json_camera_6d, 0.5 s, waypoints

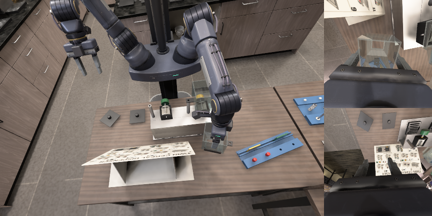R -294 -153 668, 14 80 58, 99 -12 -7, 56. L 224 113 670, 13 57 81, 27 -81 53, 94. Base. Camera 832, -13 -55 -83
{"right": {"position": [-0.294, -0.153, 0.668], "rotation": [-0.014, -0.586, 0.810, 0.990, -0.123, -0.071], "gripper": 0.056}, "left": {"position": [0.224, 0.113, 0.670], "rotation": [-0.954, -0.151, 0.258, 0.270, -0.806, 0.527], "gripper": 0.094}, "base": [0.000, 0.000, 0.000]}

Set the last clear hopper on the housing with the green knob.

{"right": {"position": [-0.294, -0.153, 0.668], "rotation": [-0.018, -0.583, 0.812, 0.990, -0.123, -0.067], "gripper": 0.056}, "left": {"position": [0.157, 0.053, 0.613], "rotation": [-0.408, -0.689, 0.599, 0.904, -0.396, 0.161], "gripper": 0.084}, "base": [-0.001, -0.001, 0.000]}
